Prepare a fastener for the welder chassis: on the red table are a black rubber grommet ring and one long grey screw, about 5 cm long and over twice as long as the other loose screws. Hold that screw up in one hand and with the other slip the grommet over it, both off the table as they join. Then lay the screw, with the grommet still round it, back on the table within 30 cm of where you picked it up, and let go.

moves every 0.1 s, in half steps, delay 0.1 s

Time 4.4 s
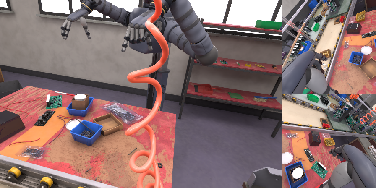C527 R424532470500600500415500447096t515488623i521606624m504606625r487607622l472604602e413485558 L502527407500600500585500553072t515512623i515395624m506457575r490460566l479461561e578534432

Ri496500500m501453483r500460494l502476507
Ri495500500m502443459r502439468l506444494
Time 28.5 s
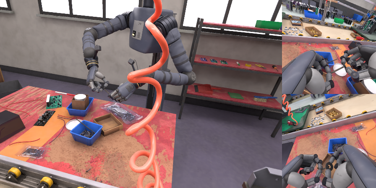C527 R464590440574565481454527415008t517531606i517565607m506544569r490541561l479540555e419541547 L470597438423561519524500597000t517462606i519448608m506455564r490458558l479459552e583583490

R517516495 Lt501497499i501505496r500499500
R518516496e514520495
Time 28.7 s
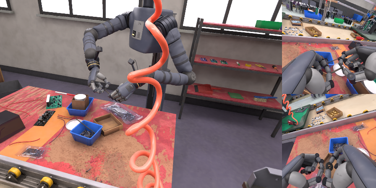C527 R466591440574565481455527415008t517531606i517565607m506544569r490541561l479540555e420542547 L470597438423561519524500597000t517462606i519448608m506455564r490458558l479459552e583583490

R517516497e514524497
R511510497e510516499
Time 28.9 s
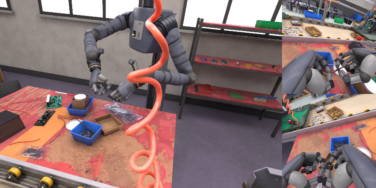C527 R468593439574565481454527415008t517531606i517565607m506544569r490541561l479540555e422545546 L470597438423561519524500597000t518462606i519449608m506455564r490458558l479459552e583583490

hold
hold
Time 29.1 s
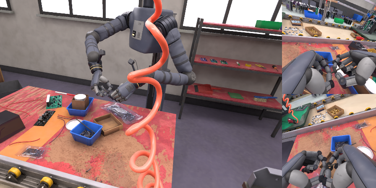C527 R469594439574565481454527415008t517531606i517565607m506544569r490541561l479540555e423546546 L470597438423561519524500597000t518462606i519449608m506455564r490458558l479459552e583583490

hold
Rt499501500
Rt500501500i500499500
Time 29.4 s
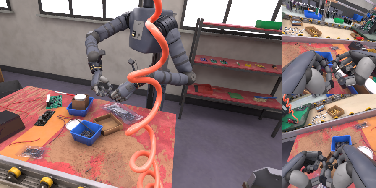C527 R469594439574565481454527415008t517531606i517565607m506544569r490541561l479540555e423545546 L470597438423561519524500597000t518462606i519449608m506455564r490458558l479459552e583583490

Rt500498500i500502500
Rt500497500i499503500
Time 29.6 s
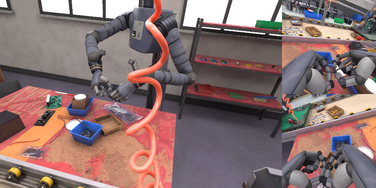C527 R469594439574565481454527415009t517531606i517565608m506544569r490541561l479540555e423545546 L470597438423561519524500597000t518462606i519449608m506455564r490458558l479459552e583583490

Rt500495501i499504500
Rt500494500i500504500m500500501r500500501l500500501
